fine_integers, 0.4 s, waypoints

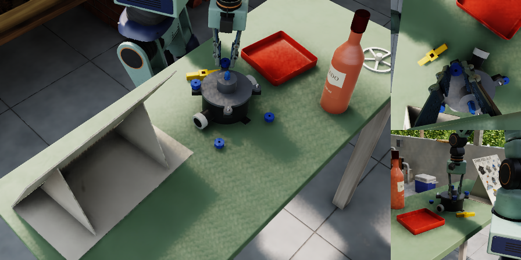R 307 -254 106, 0 -1 -100, 98 22 0, 26. Camera 590 -1219 992, -23 60 -77, 93 36 0
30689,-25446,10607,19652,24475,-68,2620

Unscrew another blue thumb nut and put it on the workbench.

30886,-25269,10575,25764,17858,55,3763
